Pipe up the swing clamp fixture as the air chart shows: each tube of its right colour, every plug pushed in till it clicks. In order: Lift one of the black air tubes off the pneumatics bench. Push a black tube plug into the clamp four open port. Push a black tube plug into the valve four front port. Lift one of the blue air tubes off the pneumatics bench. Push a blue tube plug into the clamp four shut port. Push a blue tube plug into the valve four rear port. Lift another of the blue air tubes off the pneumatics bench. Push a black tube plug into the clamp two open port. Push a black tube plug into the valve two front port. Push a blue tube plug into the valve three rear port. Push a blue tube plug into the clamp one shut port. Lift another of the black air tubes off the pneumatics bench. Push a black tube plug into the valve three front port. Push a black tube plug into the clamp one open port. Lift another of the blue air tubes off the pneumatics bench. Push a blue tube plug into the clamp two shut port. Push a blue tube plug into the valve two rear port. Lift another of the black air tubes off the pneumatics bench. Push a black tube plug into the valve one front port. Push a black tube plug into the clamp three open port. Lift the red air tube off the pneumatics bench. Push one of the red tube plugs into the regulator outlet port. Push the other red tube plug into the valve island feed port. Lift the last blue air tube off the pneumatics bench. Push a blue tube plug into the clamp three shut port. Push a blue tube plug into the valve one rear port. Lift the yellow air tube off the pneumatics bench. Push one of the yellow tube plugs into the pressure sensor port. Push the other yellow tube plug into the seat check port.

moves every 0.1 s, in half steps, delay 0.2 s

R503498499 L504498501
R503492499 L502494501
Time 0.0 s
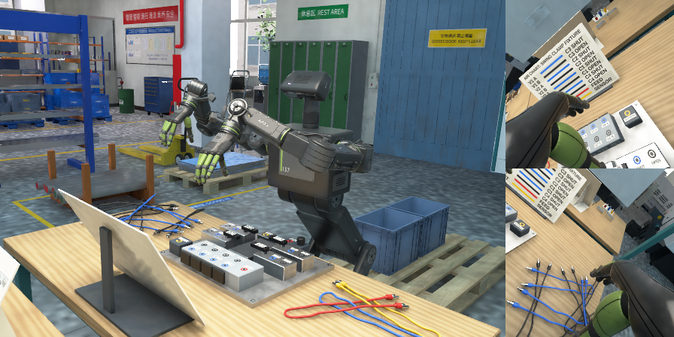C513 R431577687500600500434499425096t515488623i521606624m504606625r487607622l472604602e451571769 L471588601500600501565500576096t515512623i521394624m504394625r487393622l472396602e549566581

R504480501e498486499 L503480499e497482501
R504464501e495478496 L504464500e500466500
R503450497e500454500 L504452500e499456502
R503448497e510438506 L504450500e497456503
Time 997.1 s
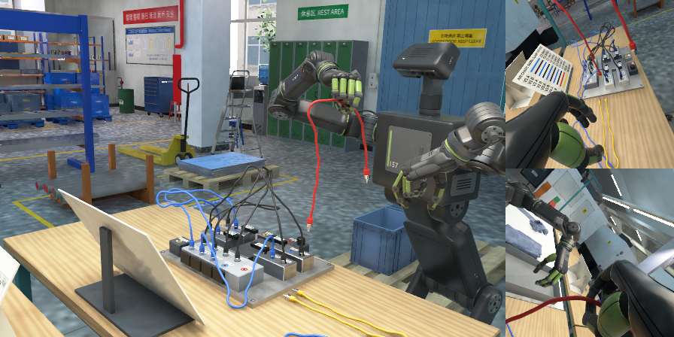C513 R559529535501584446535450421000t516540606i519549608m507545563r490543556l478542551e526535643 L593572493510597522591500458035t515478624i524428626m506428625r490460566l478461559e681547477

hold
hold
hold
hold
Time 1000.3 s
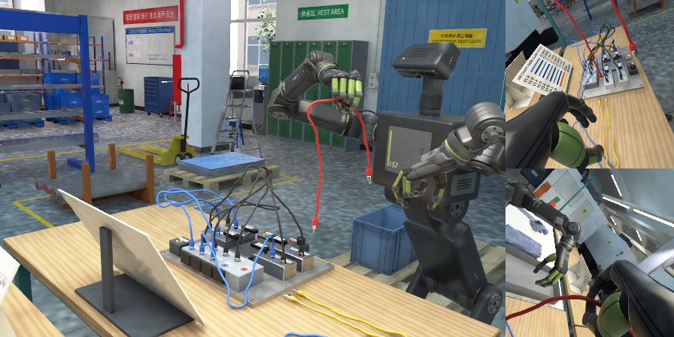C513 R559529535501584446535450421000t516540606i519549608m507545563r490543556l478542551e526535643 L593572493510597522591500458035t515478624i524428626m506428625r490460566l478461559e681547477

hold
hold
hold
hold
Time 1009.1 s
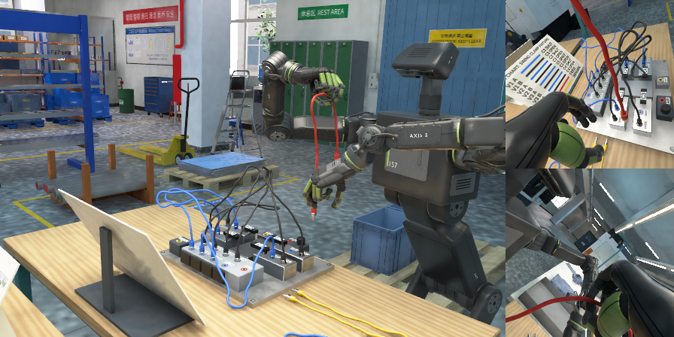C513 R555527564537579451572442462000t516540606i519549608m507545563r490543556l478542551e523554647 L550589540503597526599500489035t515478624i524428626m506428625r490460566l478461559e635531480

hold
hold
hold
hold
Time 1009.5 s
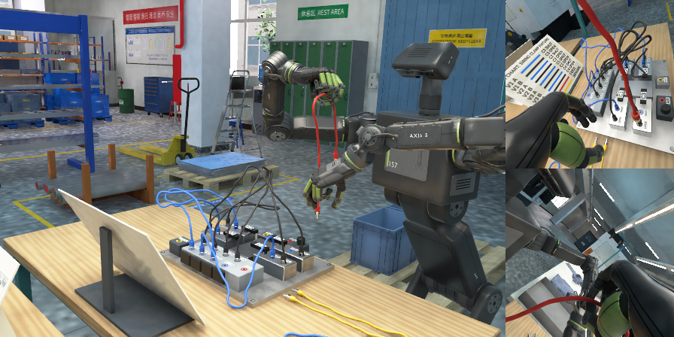C513 R555527564537579451572442462000t516540606i519549608m507545563r490543556l478542551e523554647 L550589540503597526599500489035t515478624i524428626m506428625r490460566l478461559e635531480

hold
hold
hold
hold
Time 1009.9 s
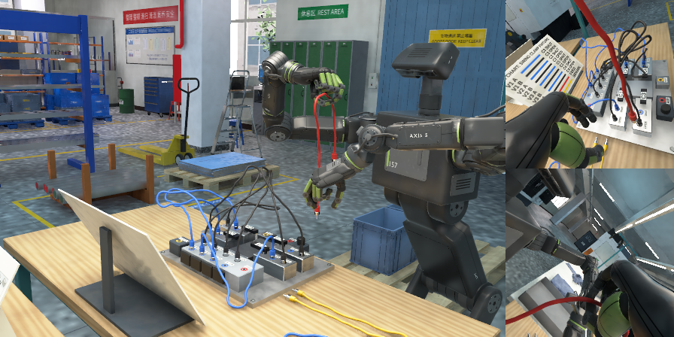C513 R555527564537579451572442462000t516540606i519549608m507545563r490543556l478542551e523554647 L550589540503597526599500489035t515478624i524428626m506428625r490460566l478461559e635531480

hold
hold
hold
hold
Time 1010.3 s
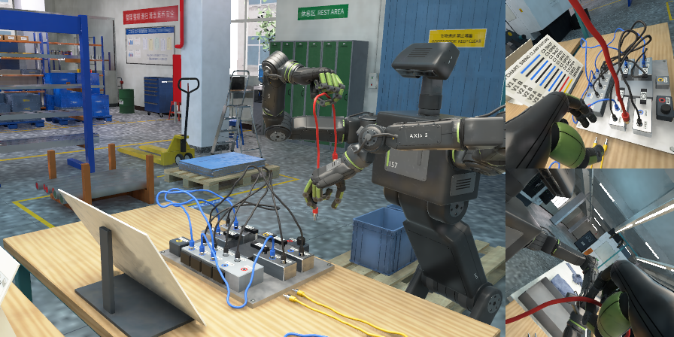C513 R555527564537579451572442462000t516540606i519549608m507545563r490543556l478542551e523554647 L550589540503597526599500489035t515478624i524428626m506428625r490460566l478461559e635531480

hold
hold
hold
hold
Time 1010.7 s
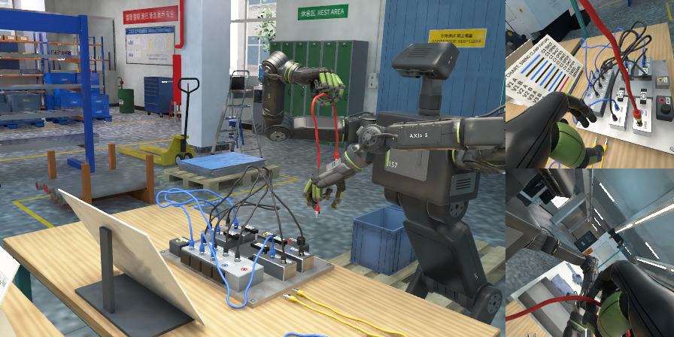C513 R555527564537579451572442462000t516540606i519549608m507545563r490543556l478542551e523554647 L550589540503597526599500489035t515478624i524428626m506428625r490460566l478461559e635531480

hold
hold
hold
hold
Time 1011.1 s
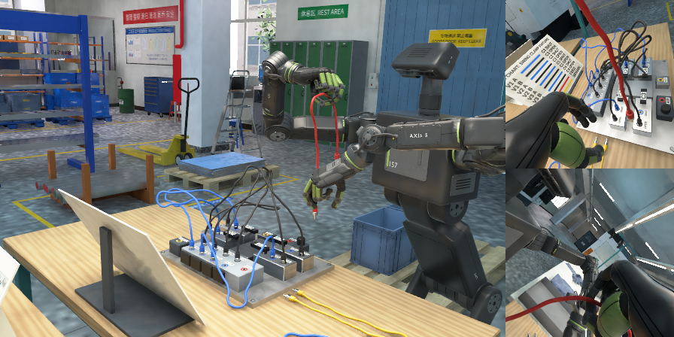C513 R555527564537579451572442462000t516540606i519549608m507545563r490543556l478542551e523554647 L550589540503597526599500489035t515478624i524428626m506428625r490460566l478461559e635531480

hold
hold
hold
hold
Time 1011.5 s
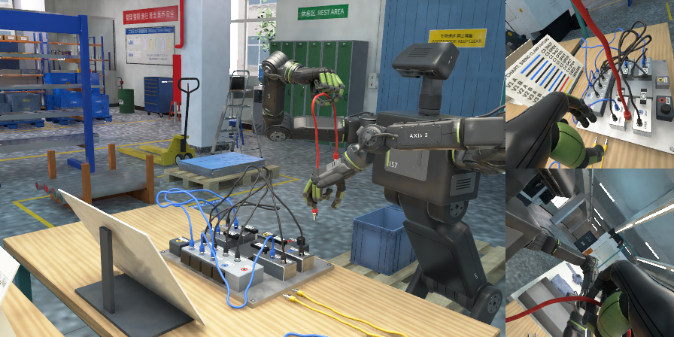C513 R555527564537579451572442462000t516540606i519549608m507545563r490543556l478542551e523554647 L550589540503597526599500489035t515478624i524428626m506428625r490460566l478461559e635531480

hold
hold
hold
hold
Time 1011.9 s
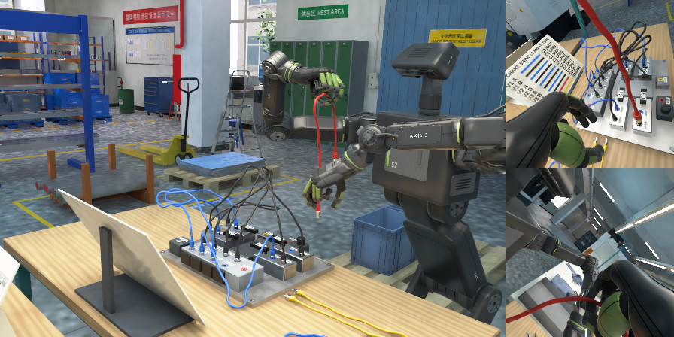C513 R555527564537579451572442462000t516540606i519549608m507545563r490543556l478542551e523554647 L550589540503597526599500489035t515478624i524428626m506428625r490460566l478461559e635531480

hold
hold
hold
hold
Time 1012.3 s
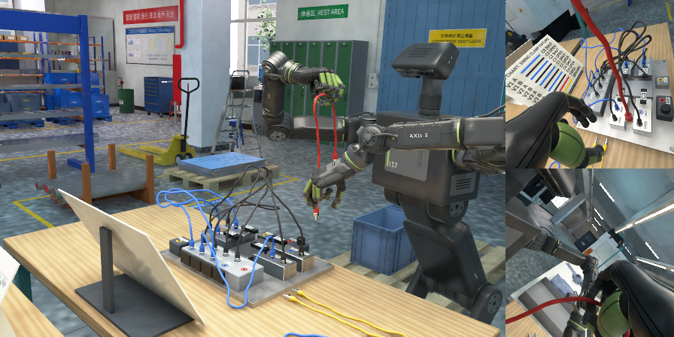C513 R555527564537579451572442462000t516540606i519549608m507545563r490543556l478542551e523554647 L550589540503597526599500489035t515478624i524428626m506428625r490460566l478461559e635531480

hold
hold
hold
hold
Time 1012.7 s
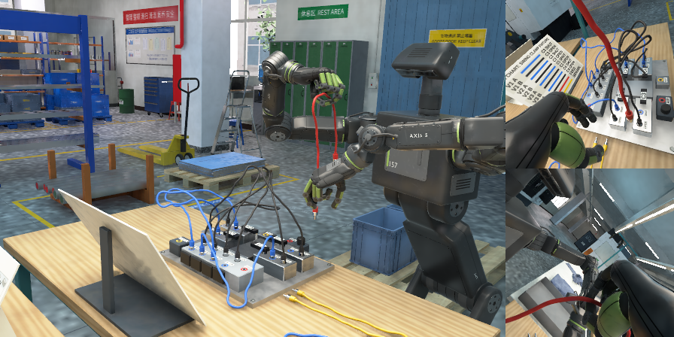C513 R555527564537579451572442462000t516540606i519549608m507545563r490543556l478542551e523554647 L550589540503597526599500489035t515478624i524428626m506428625r490460566l478461559e635531480

hold
hold
hold
hold
